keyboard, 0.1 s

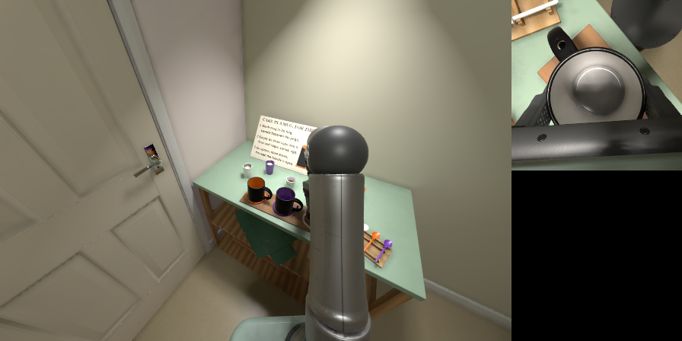R 265 558 458, 18 89 -42, -92 0 -40, 85. Camera 668, 0 63 78, 100 0 0

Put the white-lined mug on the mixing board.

> f2 q1 x10
